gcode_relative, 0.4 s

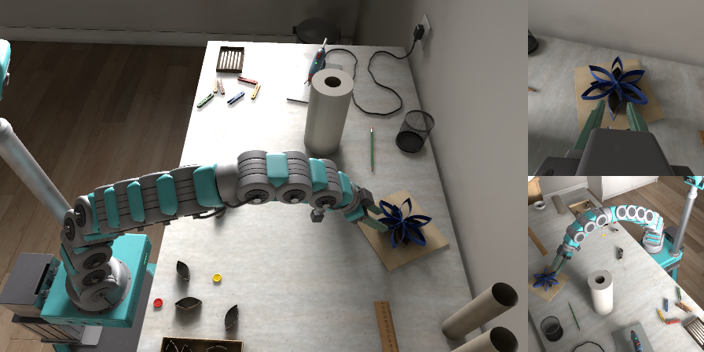R 826 86 83, 69 9 -72, 14 -99 0, 37. Camera 568 -392 895, -3 59 -81, 100 5 0

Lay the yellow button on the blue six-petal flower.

G91 G1 X-72.6 Y-24.9 Z20.0 A0.4 B-1.0 C-0.6 S36.6
